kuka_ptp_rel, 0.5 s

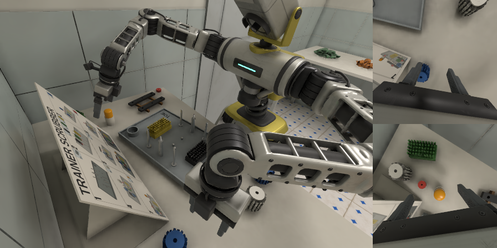R joints 112 49 -121 95 -97 74 89, 524 -316 93, 25 -23 -94, -68 -73 0, 108. L joints 94 48 -90 90 -87 93 -125, 490 250 112, 0 0 -100, -22 98 0, 62. Torso joints 356. Base. Camera 664 355 511, -51 -60 -61, -79 61 7

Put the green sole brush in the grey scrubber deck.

R: PTP_REL {A1 -10.84, A2 -14.74, A3 1.16, A4 -38.88, A5 2.21, A6 -2.32, A7 -6.28}
L: PTP_REL {A1 -0.07, A2 0.04, A3 -0.03, A4 0.05, A5 -0.04, A6 -0.09, A7 0.01}
